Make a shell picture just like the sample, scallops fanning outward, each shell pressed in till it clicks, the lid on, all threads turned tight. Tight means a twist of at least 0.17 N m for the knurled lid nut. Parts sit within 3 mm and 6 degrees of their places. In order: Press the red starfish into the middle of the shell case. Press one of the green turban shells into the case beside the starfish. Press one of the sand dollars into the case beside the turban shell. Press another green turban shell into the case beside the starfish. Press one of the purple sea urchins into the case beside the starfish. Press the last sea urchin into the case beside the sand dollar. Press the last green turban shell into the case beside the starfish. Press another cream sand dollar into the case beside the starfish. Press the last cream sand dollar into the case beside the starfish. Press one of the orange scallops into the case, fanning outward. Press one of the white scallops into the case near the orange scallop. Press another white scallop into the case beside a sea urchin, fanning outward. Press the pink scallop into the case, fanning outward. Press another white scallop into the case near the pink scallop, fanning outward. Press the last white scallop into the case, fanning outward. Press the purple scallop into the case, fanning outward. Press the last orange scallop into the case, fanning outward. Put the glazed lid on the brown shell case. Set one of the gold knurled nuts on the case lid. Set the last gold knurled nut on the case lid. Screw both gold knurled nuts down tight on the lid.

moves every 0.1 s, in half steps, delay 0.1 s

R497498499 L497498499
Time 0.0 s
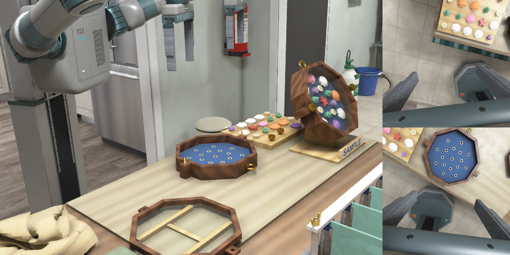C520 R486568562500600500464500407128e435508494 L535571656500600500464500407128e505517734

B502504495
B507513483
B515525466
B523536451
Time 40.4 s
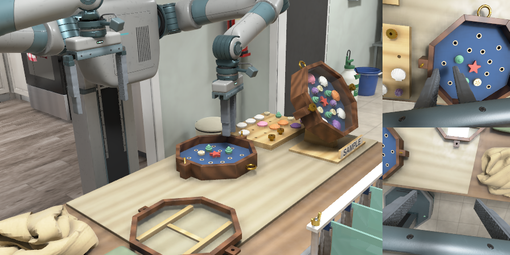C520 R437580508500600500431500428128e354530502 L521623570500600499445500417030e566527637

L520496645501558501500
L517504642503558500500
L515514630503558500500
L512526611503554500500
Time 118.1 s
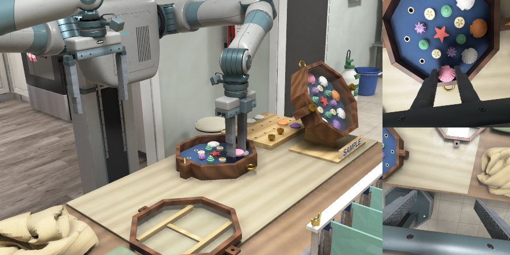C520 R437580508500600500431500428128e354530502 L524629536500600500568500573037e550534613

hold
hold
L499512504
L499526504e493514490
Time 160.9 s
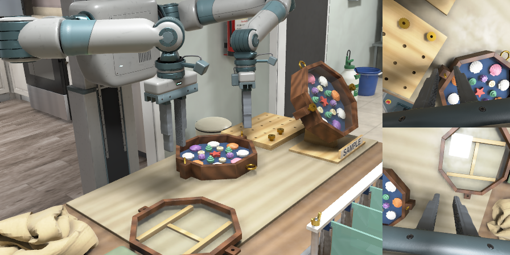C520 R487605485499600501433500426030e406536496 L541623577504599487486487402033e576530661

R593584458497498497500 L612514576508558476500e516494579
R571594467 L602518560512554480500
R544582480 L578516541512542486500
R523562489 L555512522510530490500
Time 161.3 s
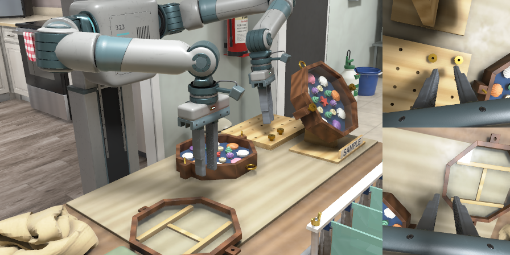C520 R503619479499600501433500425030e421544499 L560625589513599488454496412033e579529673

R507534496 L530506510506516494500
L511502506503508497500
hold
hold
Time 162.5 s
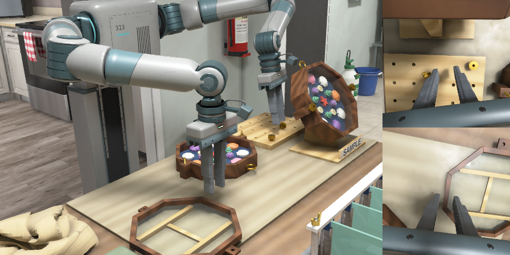C520 R505626477500600500433500425030e422547499 L565627591515598490445500417033e579530674

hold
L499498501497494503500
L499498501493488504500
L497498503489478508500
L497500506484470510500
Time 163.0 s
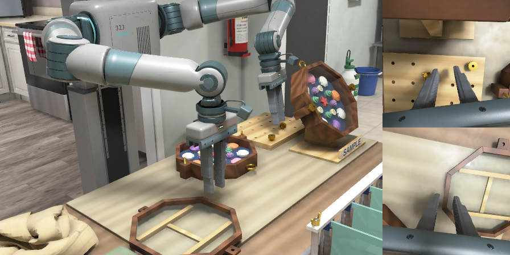C520 R505626477500600500433500425030e422547499 L565627591514598489448497415033e579531676

L498498507483464514500
L500498508480462517500
L500498511480462517500
L501498516481460518500
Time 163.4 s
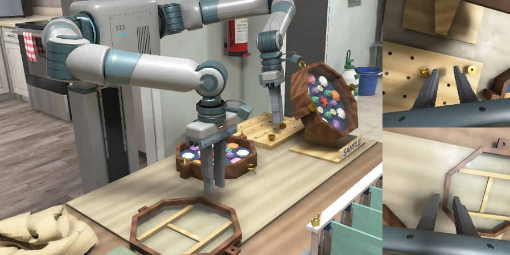C520 R505626477500600500433500425030e422547499 L565627592509598481467485407033e580534684

L503498517481460518500
L503498517481462521500e500518558
L504498518481462521500
L505498520483462522500
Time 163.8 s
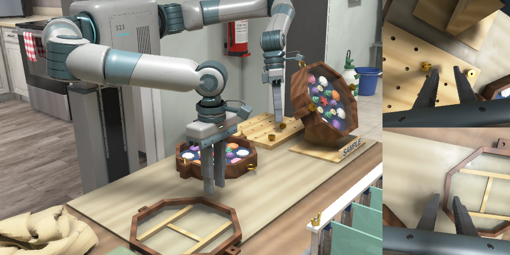C520 R505626477500600500433500425030e422547499 L565627595503596472492472404033e580537695

L505500523485462522500
L504500521485462522500
L505500520485464525500
R497500500 L505500520485464525500
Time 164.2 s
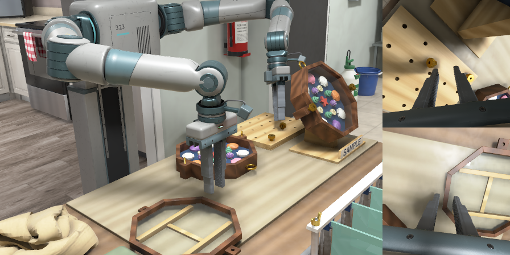C520 R505626477500600500433500425030e422547499 L567627598498593463518464408033e579541705

R500516497 L507502521487464527500
R504536493 L508500520487464527500
R504548493 L507502519488464528500
R503550494 L507502519488464528500
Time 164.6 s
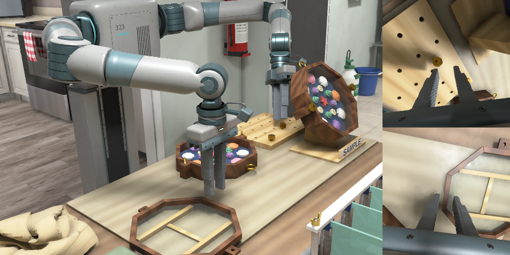C520 R505629477500600500433500425030e424550499 L568627601493589455543462418033e577545715

R499540499 L507502519487466529500
R497532500 L508502520488466531500
R499518501 L510502519488466531500
R499508501 L508504517491466531500e490508530
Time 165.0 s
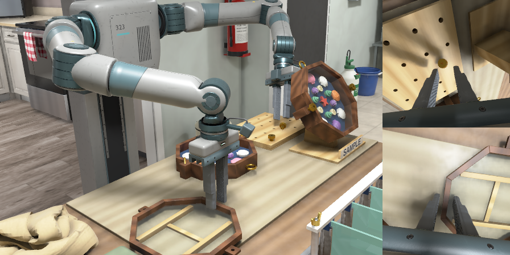C520 R506636476500600500433500425030e425553500 L570628605487584447565466432033e575548723

L508504514491468531500
R496500501500500500470 L505504511491470534500
L505502509491470534500
L505500509492470535500
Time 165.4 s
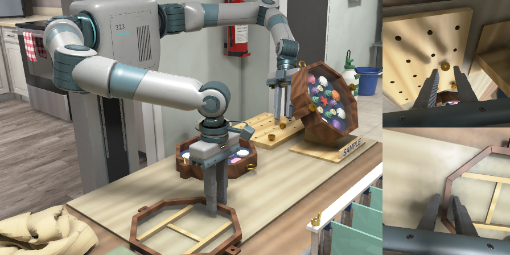C520 R506637476500600500433500425011e425553500 L571629607482578439582477447033e573550729

R497498500 L503498506492470535500
L500498506494472534500
L500498503494478528500
L499496501495484521500
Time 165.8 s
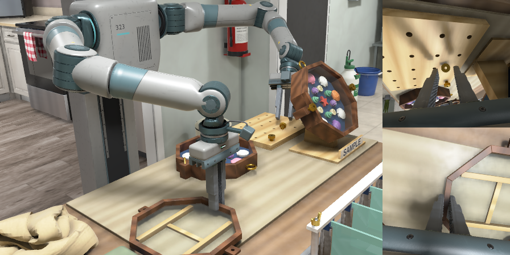C520 R506637476500600500434500425011e425553500 L572629608478571433593494463033e571552732

hold
hold
L497498500
hold
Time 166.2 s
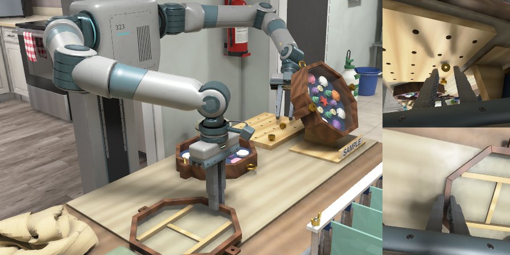C520 R506637476500600500434500425011e425553500 L572629608477568431595500468033e571553733

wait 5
R496490499 L494504494
R497482500 L492510486
R500462497500506500500 L489518480
R507442496499512501500 L489520477
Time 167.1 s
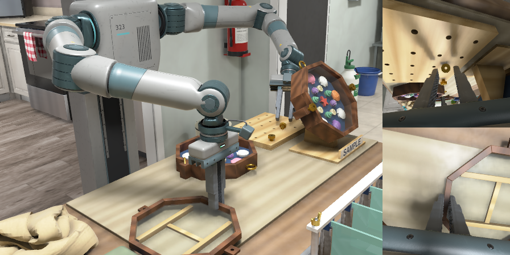C520 R506636476501600501433501425011e424553500 L572631607477568431595500468033e571553732

R518424502499522501500 L489518480
R531414515497532503500 L492516483
R539426535497540503500
R544442552497544503500
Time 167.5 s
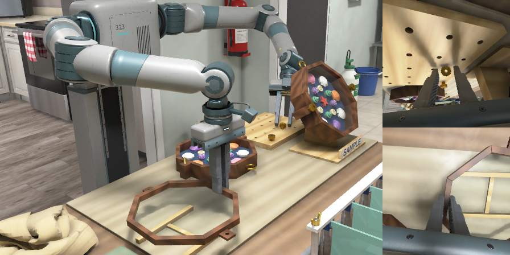C520 R510623478500600501421501439011e428546501 L570634603477568431595500468033e573555727

R545468564497544500500
R544482566497544500500 L497498500500500500477
R540492567499544501500e545490521
R538496566499546501500 Le503498494
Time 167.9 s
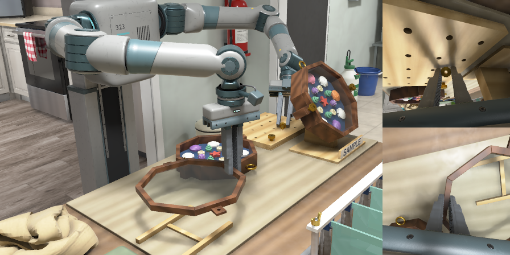C520 R519619489501600500407501462011e434544503 L570634603477568431595500468020e573555727

R536496566499546501500
R533494566499546501500
R527496566500544503500
R526498564501544501500
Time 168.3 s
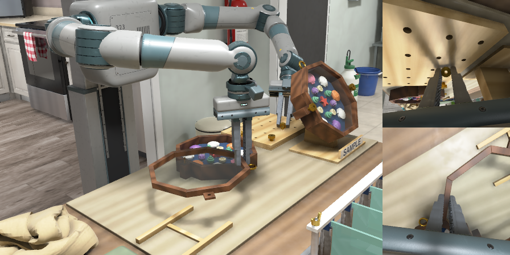C520 R525619500501600499401501490011e439542506 L570634603477568431595500468020e573555727

R523496564501544501500
R520496564500546503500
R514496564500546503500
R512496564500546503500
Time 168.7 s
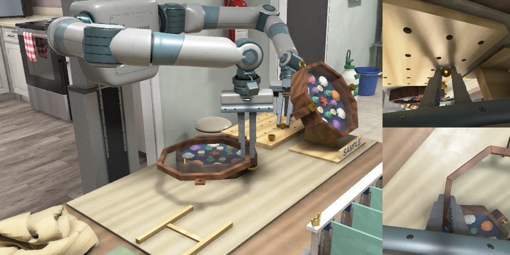C520 R529619511501600500402501517011e444541508 L570634603477568431595500468020e573555727

R507496565501546501500
R506496567501544501500
R503496567501544501500
R500496564500544503500
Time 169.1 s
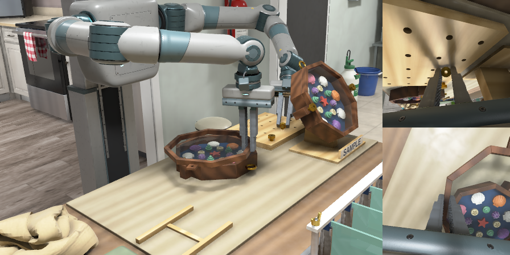C520 R531619522501600499410501543011e446540510 L570634603477568431595500468020e573555727

R493498554500544503500
R489500541501542501500
R487502527501534501500
R490504515503524503500
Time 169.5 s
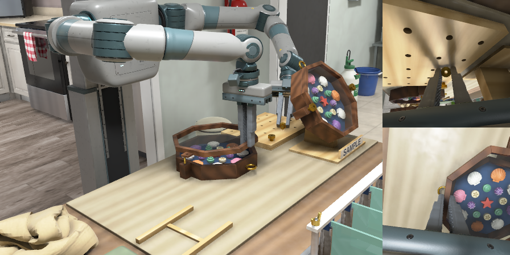C520 R530620530501600499424502565011e447540510 L570634603477568431595500468020e573555727

R491506508
R494508503
R496508501
R496506501
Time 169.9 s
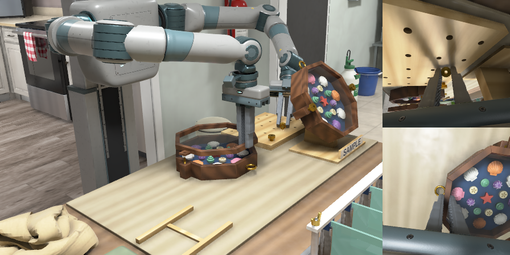C520 R530622530500600499427501569011e447540511 L570634603477568431595500468020e573555727

R496502501503500503500
hold
hold
hold
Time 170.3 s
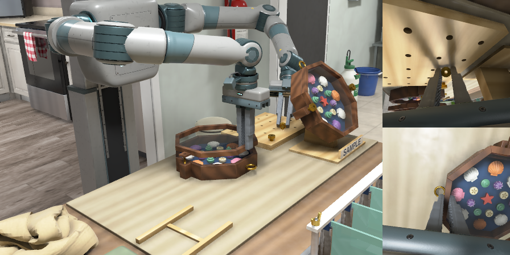C520 R530622530500600499427500569011e448541511 L570634603477568431595500468020e573555727

R494500503506500503500
R494506503508502506500
R493512501
R494516503
R496518501
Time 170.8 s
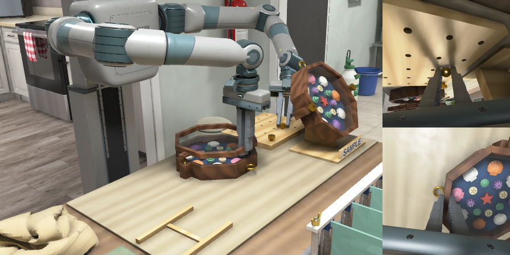C520 R529624531498600502428497569011e448543511 L570634603477568431595500468020e573555727

R496518501
R496520501
R496516501
R496510501
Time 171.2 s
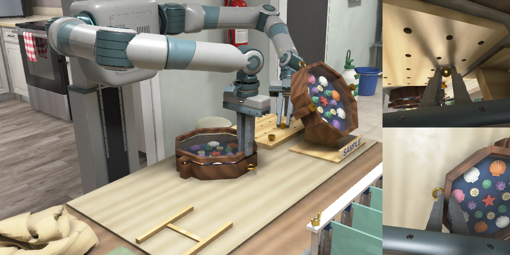C520 R529628531498600502428497569011e448545511 L570634603477568431595500468020e573555727

hold
hold
R497500500500500500513 L497494503
R497498500 L499492504
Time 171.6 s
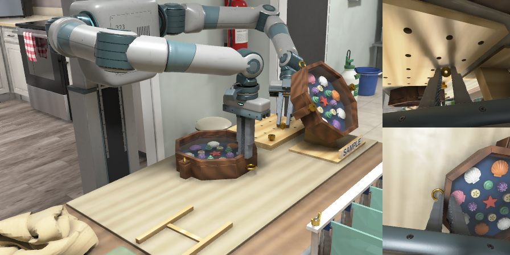C520 R529629531498600502428497569011e448546511 L570634603477568431595500468020e573555727

R497492500 L501486510
R497480503501498501500 L503480514
R497462506501488501500 L503470517504494504500
R500446514500474500509 L501464518511488512500
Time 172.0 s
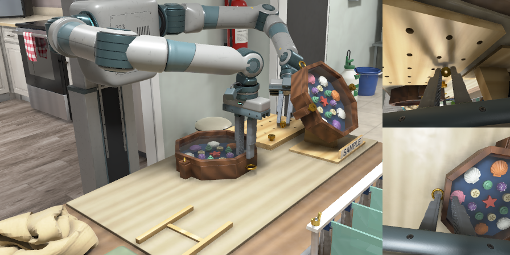C520 R529628531498600502427497569024e448544511 L571633605477568431595500468020e572554730

R506440538501448499500 L501458516521476524500
R516444568500424497500 L501456516530466535500
R524460594497404494500 L501456513539458540500
R528478607495396491500 L498456513543452542500
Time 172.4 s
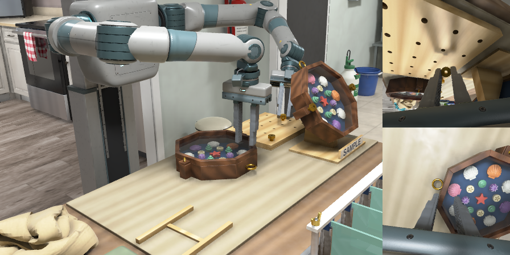C520 R531618538498600502409498542033e452540514 L572626607476573436597517483020e572549729

R530490612495392489500 L494458517545448540500
R533498612493392487500e549498539 L488460522543446539500e509456478
R539504610493392487500 L484468532543444536500
R548512607490392487500 L479476539545442535500
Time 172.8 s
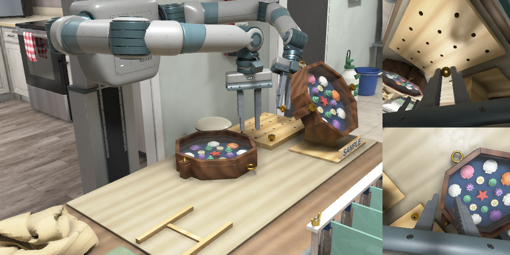C520 R537617557505600499402504480033e460539520 L571619610475582449590540520020e574541726

R556522599488392487500 L478486546546442533500
R563532586485392487500 L476492548545440532500
R563538562483394491500 L476496550545440529500
R557538542483402494500 L475498549546438525500
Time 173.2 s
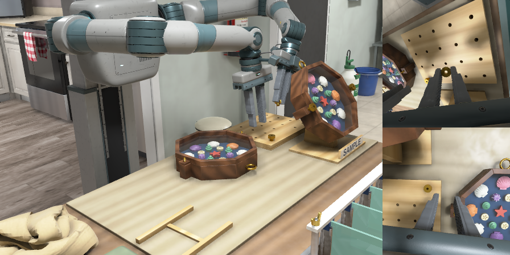C520 R547621573513599497434506425033e469542529 L568617618473589462567545559020e573537726

R542530523486420497500 L475498549546438522500e503474483
R528520512490444498500 L478500549546438519500
R513510504496468499500 L478498549545436518500
L478498549545436515500
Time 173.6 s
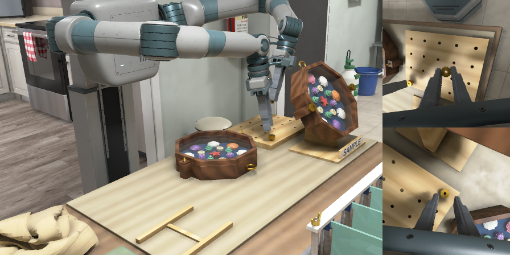C520 R554626577516599496473500404033e474545533 L564617627473593477534532588020e574533724

L479500545545438512500
L482498536542442509500
L487498527537452506500e508494476
L491498517525466503500e506502483
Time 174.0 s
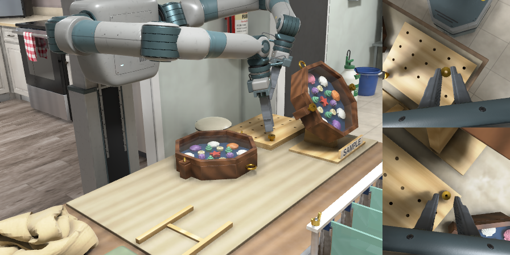C520 R555627578517599496477500403033e474545533 L562618633472595489502512599020e574531723

L494498508516480502500
L496498504
hold
hold
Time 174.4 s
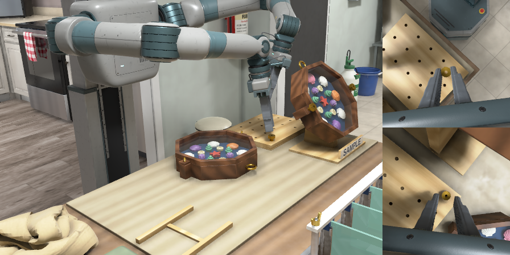C520 R555627578517599496477500403033e474545533 L561618636471596496486500599020e575531720

hold
R501518499
R504536499
R504544499
R501534499
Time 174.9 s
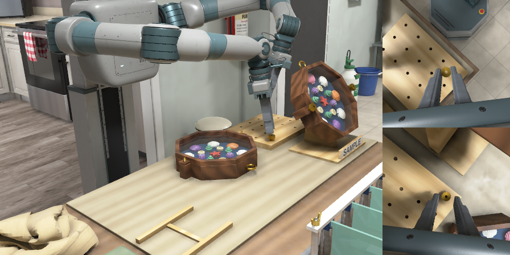C520 R556631577517599496477500403033e474548534 L561618636471596496486500599020e575531720

R500520500
hold
hold
R497498500499500499476
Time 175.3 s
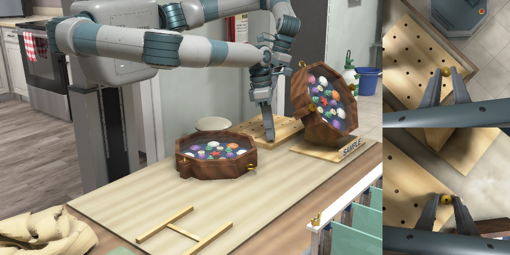C520 R556634577517599496477500403033e474550535 L561618636471596496486500599020e575531720

hold
hold
hold
hold
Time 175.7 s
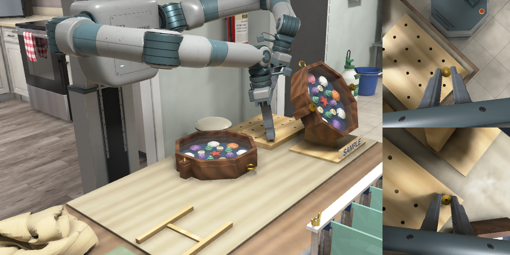C520 R556634577517598496477500403022e474550534 L561618636471596496486500599020e575531720

hold
R499484499
R496468499
R490436493
R476414487500498500500
R448412467500496500500
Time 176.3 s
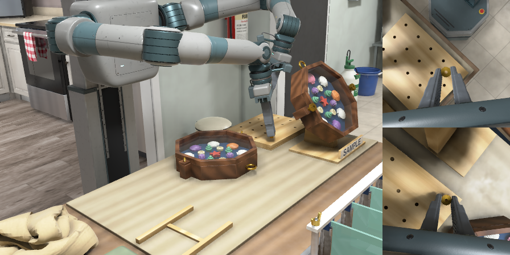C520 R555628577517598496477500403022e473545533 L561618636471596496486500599020e575531720

R420426446501492501500 L496496499
R397454427501492501500e410462415 L493494493
R386476419501492501500 L488492481
R381490414500492500500 L478492460500498500500
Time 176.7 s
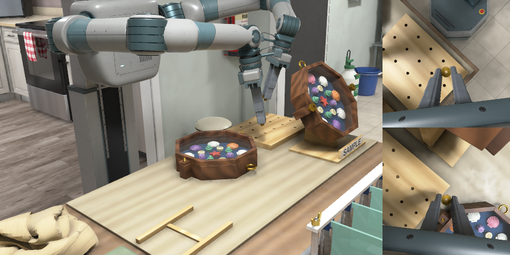C520 R543617568518598496480500402022e459537519 L560617635471596496486500599020e575531719

R380498416500490503500 L467494437500492500500
R380500416500490503500 L455496410499484499500
R380500416500490503500 L445496391499476499500e518478394
R380500416500492500500 L439496379499472499500e514472379
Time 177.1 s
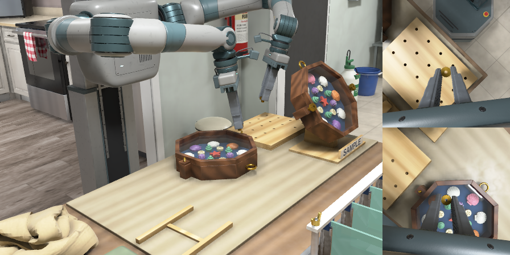C520 R523616553518598497486500401022e439537506 L555617624472596495480500598020e578528707

R381498417500492500500 L434496371500470500500e510476369
R381500417500492500500 L433498370500468500500e504482369
R383500419499490501500 L435498369499468499500e497484367
R388504422500490503500 L434498371499468499500e490484368
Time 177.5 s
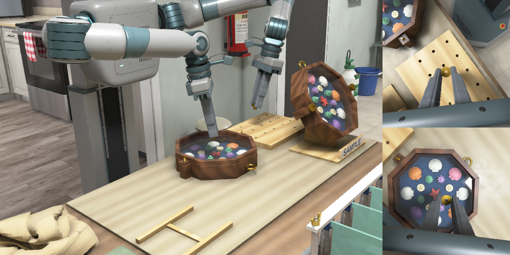C520 R503616539519598498491500400022e415537497 L545617602473596490463499593020e579524685

R399508430500492503500 L439500376499468499500e483484370
R426514449501494501500 L444504390499468499500e480490384
R451518469500496500500 L455510407497470500500e479494403
R476518487 L469514439497476500500
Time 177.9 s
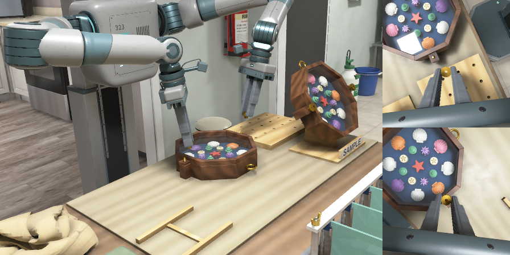C520 R488618528518598499495500400022e399538495 L535617583476596486448499586020e576522668

R492512497 L482516464499484501500
R499508501 L493514484
L497512494500496500500
L497508500
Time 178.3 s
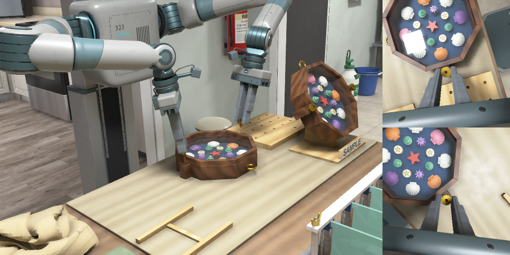C520 R485621526518598499496500400022e396540494 L531620574478596483439500579020e574522659

R499500501 L499504501
hold
L500500503
hold
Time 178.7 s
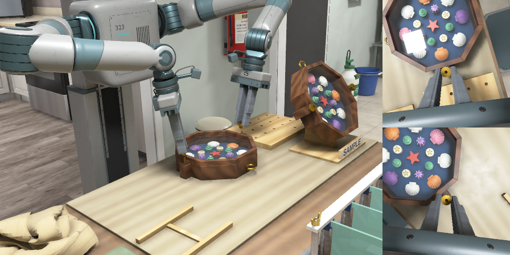C520 R485621526518598499496500400022e396540494 L531621574478596483438500579020e574522658

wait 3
R501498504
L499498504
hold
hold
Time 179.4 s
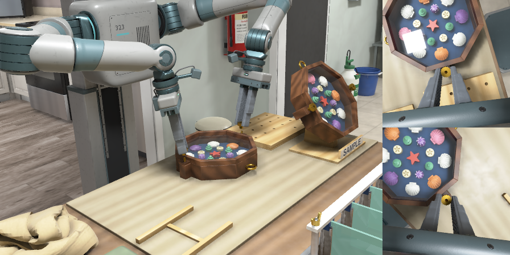C520 R486621526518598499496500400022e396540494 L531621574478596483438500579020e574522659

hold
R500502503 L501500501
R501508501 L503504500
L503506500
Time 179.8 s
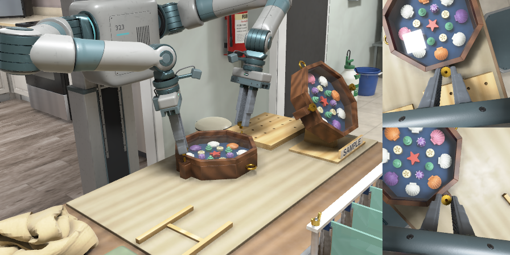C520 R486622526518598499496500400022e397541494 L532622574478596483438500579020e574522659

L500508500
R499500501
hold
hold
